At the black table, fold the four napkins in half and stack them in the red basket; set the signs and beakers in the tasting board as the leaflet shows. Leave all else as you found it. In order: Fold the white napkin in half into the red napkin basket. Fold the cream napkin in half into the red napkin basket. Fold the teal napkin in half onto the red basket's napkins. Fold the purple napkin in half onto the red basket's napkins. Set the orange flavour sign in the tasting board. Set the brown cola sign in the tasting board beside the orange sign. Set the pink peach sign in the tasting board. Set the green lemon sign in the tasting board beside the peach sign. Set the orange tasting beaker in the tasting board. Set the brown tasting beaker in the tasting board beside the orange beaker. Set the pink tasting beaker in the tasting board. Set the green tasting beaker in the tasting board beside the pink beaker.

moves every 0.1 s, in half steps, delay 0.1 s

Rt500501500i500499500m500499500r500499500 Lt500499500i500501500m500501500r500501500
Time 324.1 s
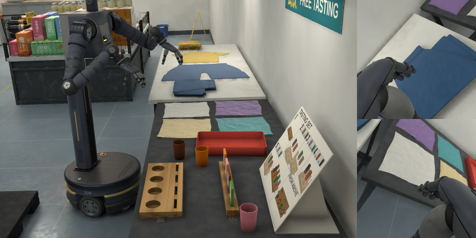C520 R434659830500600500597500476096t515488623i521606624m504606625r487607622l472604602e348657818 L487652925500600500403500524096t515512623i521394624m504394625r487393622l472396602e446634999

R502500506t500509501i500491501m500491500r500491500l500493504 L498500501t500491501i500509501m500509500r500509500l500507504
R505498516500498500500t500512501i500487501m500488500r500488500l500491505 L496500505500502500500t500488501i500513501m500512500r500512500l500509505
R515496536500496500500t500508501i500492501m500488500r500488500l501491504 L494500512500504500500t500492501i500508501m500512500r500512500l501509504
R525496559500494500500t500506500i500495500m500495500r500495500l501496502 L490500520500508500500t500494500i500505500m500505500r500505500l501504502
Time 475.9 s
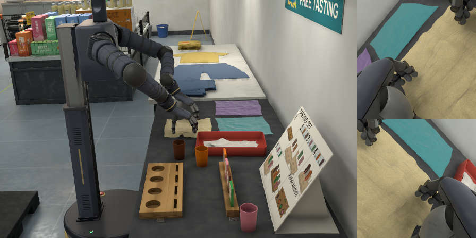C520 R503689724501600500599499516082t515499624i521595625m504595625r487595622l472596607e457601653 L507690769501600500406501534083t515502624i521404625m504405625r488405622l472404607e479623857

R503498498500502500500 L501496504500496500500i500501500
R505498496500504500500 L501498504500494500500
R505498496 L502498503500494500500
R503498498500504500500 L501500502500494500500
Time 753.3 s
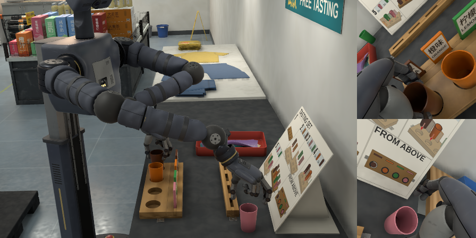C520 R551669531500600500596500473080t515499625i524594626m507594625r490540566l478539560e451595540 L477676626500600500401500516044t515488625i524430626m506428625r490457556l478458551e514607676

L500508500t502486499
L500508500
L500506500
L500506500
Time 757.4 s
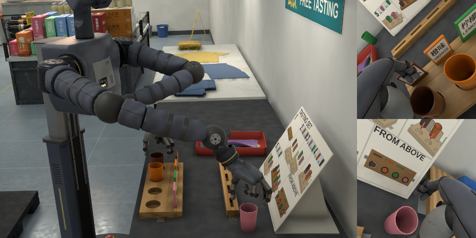C520 R551669531500600500596500472080t515499625i524594626m507594625r490540566l478539560e451595540 L477671626500600500401500516073t515497625i524410626m506409626r490460566l478461560e515606676

R500504500 L531454511500502500500e519454531
R500504500 L547466515500504497500e521452544
R500504500 L553476517500504497500e520438545
R500504500 L556484517500504500500e516438551
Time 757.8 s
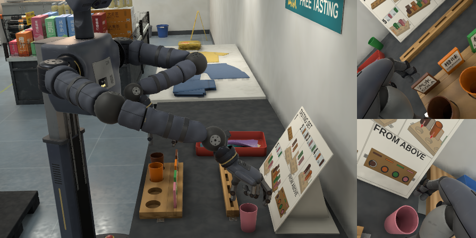C520 R551670531500600500596500472080t515499625i524594626m507594625r490540566l478539560e451596540 L484661628501600500402501517073t515497625i524410626m506409626r490460566l478461560e518597682

R499504498 L559488518500506500500
R499506498 L560492519500506497500
L559494520500508497500
R500504500 L559494520500508497500
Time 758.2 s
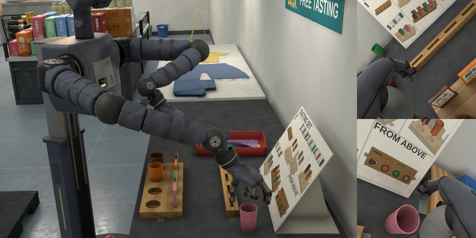C520 R551671531500600500596500472080t515499625i524594626m507594625r490540566l478539560e452597541 L496659631502600500402502521073t515497625i524410626m506409626r490460566l478461560e522587694

L560494519499508498500e500492568
R497504500 L557494519499508498500
R499504498 L559496520500510497500
R499504498 L559496520500510497500
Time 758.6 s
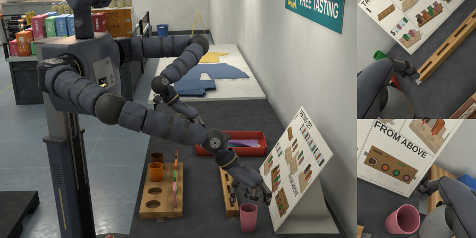C520 R551672531500600500596500472080t515499625i524594626m507594625r490540566l478539560e452597541 L509657635503600500404503527073t515497625i524410626m506409626r490460566l478461560e522584709

R500504500 L560496519500510497500
L557496519500510497500
R500504500 L557498519500510497500
L560498519500510497500e489484541
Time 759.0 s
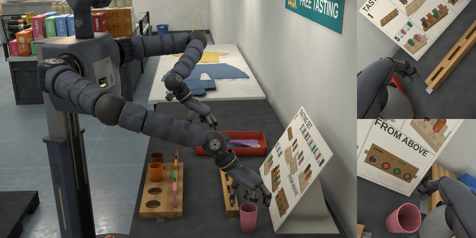C520 R551673531500600500596500472080t515499625i524594626m507594625r490540566l478539560e452598541 L522657639505600500406504535073t515497625i524410626m506409626r490460566l478461560e520582720

R500504500 L560498519500510497500
L557496519500510497500
R499504498 L557498519500510497500
R500504500 L559500518500510497500
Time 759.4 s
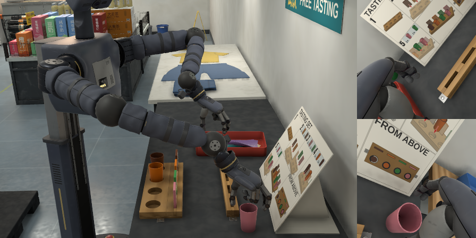C520 R551673531500600500596500472080t515499625i524594626m507594625r490540566l478539560e452598541 L535656643506600500409506542073t515497625i524410626m506409626r490460566l478461560e518580729

R500504500 L559500518500510497500
R500504500 L561500516500510497500
R499506498 L562500518500510497500e494492512
L559500518500512497500
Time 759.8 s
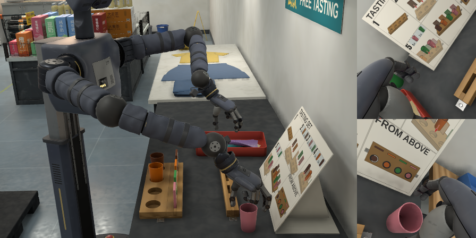C520 R551674531500600500596500472080t515499625i524594626m507594625r490540566l478539560e452599541 L548657646508600500413507549073t515497625i524410626m506409626r490460566l478461560e516580734

R500504500 L559500518500512497500
R500506500 L559502518500512497500
R500506500 L559502518500512497500
R500504500 L559502518500510497500
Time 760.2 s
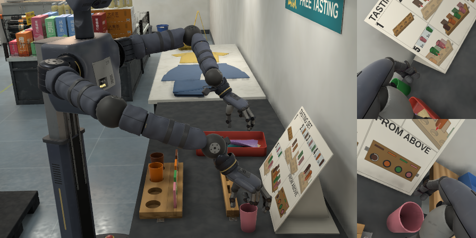C520 R551675531500600500596500472080t515499625i524594626m507594625r490540566l478539560e452600542 L561657650510600500418508557073t515497625i524410626m506409626r490460566l478461560e515579735

R500504500 L559502515502510496500
R500504500 L559502515502512496500
R499506498 L559504515500512497500
L561504514500512497500e507518487
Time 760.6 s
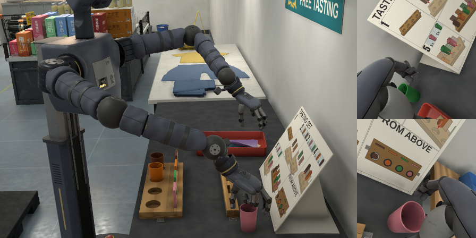C520 R551676531500600500596500472080t515499625i524594626m507594625r490540566l478539560e452600542 L574657653512599500423509563073t515497625i524410626m506409626r490460566l478461560e516578734

R498504501 L560506512502512496500e506522488
R500506500 L559506515502510496500
R500506500 L560506512500510497500
R500506500 L560510509500512497500
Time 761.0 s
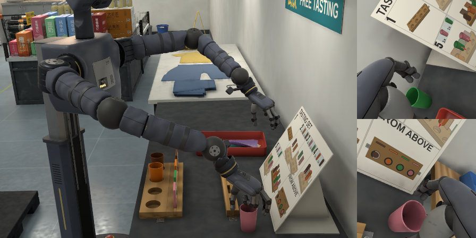C520 R551678530500600500596500472080t515499625i524594626m507594625r490540566l478539560e452601542 L587659656514599500429510570073t515497625i524410626m506409626r490460566l478461560e518581730

R500506500 L559516508503512498500
R498508501 L556520507503510498500
R500508503 L548524506500508497500
R500506500 L539526508500506497500
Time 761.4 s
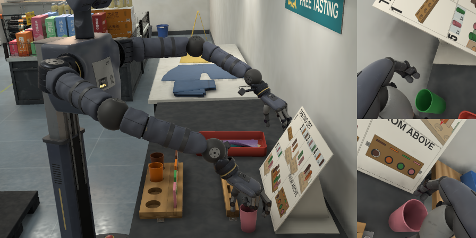C520 R551679530500600500596500472080t515499625i524594626m507594625r490540566l478539560e453602543 L600662657515599500435510575073t515497625i524410626m506409626r490460566l478461560e520590723

R500504500 L526526505502504499500
R500504500 L517522502502504499500
L508516501
L504510502
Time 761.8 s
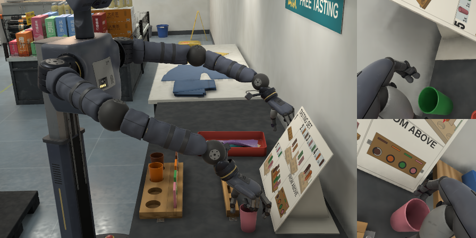C520 R551680531500600500596500472080t515499625i524594626m507594625r490540566l478539560e453603543 L606667658515599500438510577073t515497625i524410626m506409626r490460566l478461560e520599717

hold
hold
R499500498
L500500500
hold
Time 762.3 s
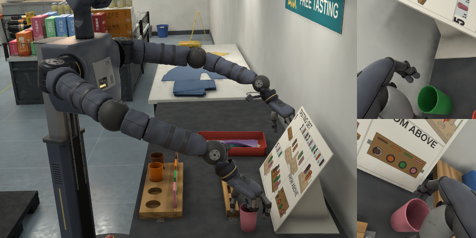C520 R551680531500600500596500472080t515499625i524594626m507594625r490540566l478539560e453603544 L607668658516599500438510578073t515497625i524410626m506409626r490460566l478461560e520600716

hold
Rt500504500i500496500m500495500
hold
Rt500504500i500496500m500495500
Rt500504500i500496500m500495500
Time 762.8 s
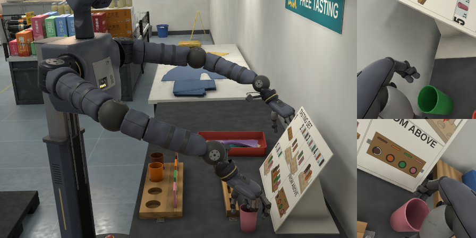C520 R551681530500600500596500472074t515502625i524591626m507590625r490540566l478539560e453603544 L607669658516599500438510578073t515497625i524410626m506409626r490460566l478461560e520600716

Rt500504500i500496500m500495500
Rt500504500i500496500m500495500
Rt500504500i500496500m500495500
Rt500504500i500496500m500495500
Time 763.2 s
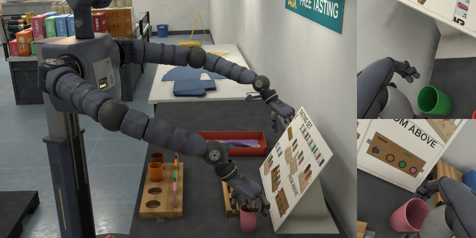C520 R551681530500600500596500472065t515506625i524587626m507585625r490540566l478539560e453603544 L607669658516599500438510578073t515497625i524410626m506409626r490460566l478461560e520600716

Rt500504500i500496500m500495500
Rt500504500i500495500m500495500
Rt500504500i500495500m500495500
Rt500504500i500495500m500495500
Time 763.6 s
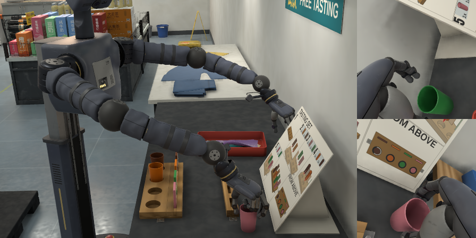C520 R551681530500600500596500472054t515511625i524581626m506578625r490540566l478539560e453603544 L607669658516599500438510578073t515497625i524410626m506409626r490460566l478461560e520600716

Rt500504500i500495500m500495500
Rt500499500i500494500m499500500
Ri500494500m500501500
Rt500503500i500499500m500498500
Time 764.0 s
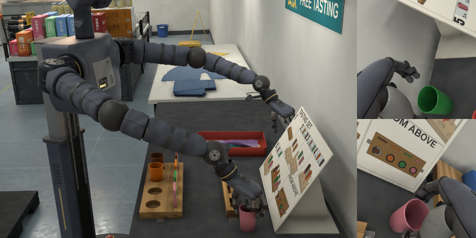C520 R551681530500600500596500472048t515513625i524575626m506574626r490540566l478539560e453603544 L607668658516599500438510578073t515497625i524410626m506409626r490460566l478461560e520600716

Rt500510499i500499499m500495499r500500498l501501499
Rt501515498i499497499m500494498r500500497l501500497
Ri499495499l501500497
Ri499493499m500493498r500500497l501500497
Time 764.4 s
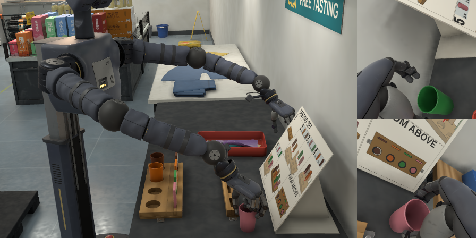C520 R551681530500600500596500472046t515514624i524575625m506574625r490540564l479539558e453603544 L607669658516599500438510578073t515497625i524410626m506409626r490460566l478461560e520600716

Rr500500497
Rl501500498
Rr500500497l500500498
hold
Rr500501497l500500498
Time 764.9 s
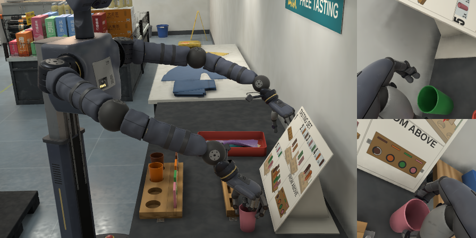C520 R551681530500600500596500472045t515514624i524574625m506573625r490540560l479539554e453603544 L607669658516599500438510578073t515497625i524410626m506409626r490460566l478461560e520600716

R500496500
R500490500
R498484501r500501498l500501499
R498482501
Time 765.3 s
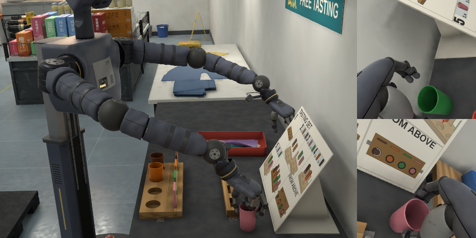C520 R551679530500600500596500472045t515514624i524574625m506573625r490541558l479539553e453603543 L607669658516599500438510578073t515497625i524410626m506409626r490460566l478461560e520600716

R498480501
R497478500r500502499l500501499
R492474499
R484470499
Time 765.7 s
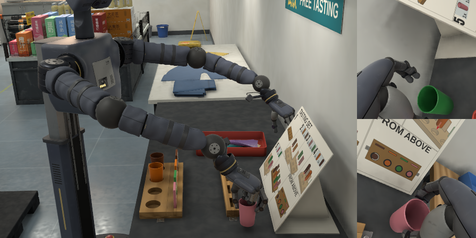C520 R550675531500600500596500472045t515514624i524574625m506573625r490542556l478541551e452600541 L607669658516599500438510578073t515497625i524410626m506409626r490460566l478461560e520600716

R476470501e476468473
R467470503e471464469
R460474503
R454478503
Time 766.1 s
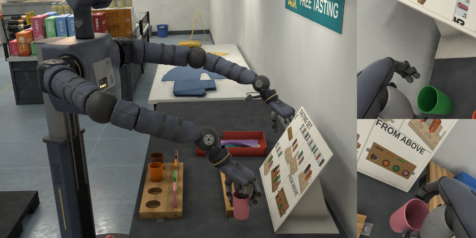C520 R545669531500600500596500472045t515514624i524574625m506573625r490543556l478541551e447594536 L607668658516599500438510578073t515497625i524410626m506409626r490460566l478461560e520600716

R447484503501502502500
R438484505
R431488505500502500500
R425490505500502500500e439482466
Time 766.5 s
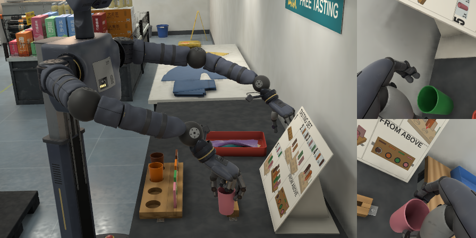C520 R532665532500600500596500471045t515514624i524574625m506573625r490543556l478541551e436589528 L607669658516599500438510578073t515497625i524410626m506409626r490460566l478461560e520600716

R426494506500502500500e438484472
R429496507501502502500
R431500508501504502500
R430500511
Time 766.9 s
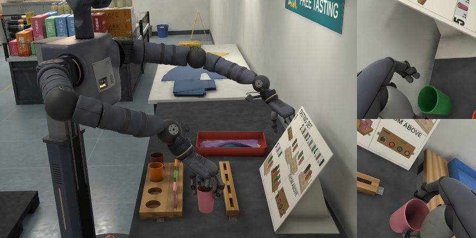C520 R517664533500600500595500469045t515514624i524574625m506573625r490543556l478541551e422586522 L607668658516599500438510578073t515497625i524410626m506409626r490460566l478461560e520600716

R429500512
R430500511501502502500
R434500513
R437500516500502500500e448498492
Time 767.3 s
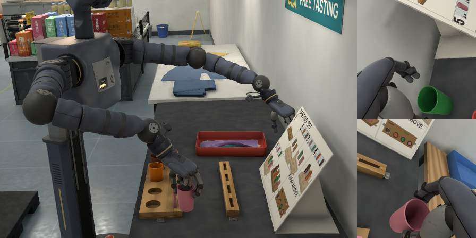C520 R502664536500600500594500467045t515514624i524574625m506573625r490543556l478541551e409587519 L607668658516599500438510578073t515497625i524410626m506409626r490460566l478461560e520600716

R441500518500502500500
R446502522500504500500
R447504526
R450504531501502502500
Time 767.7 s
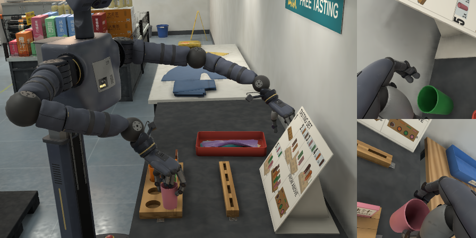C520 R490664541501600500594499465045t515514624i524574625m506573625r490543556l478541551e398587518 L607668658516599500438510578073t515497625i524410626m506409626r490460566l478461560e520600716

R456504534501502502500
R461506535500502500500
R467510536500502500500
R476510534
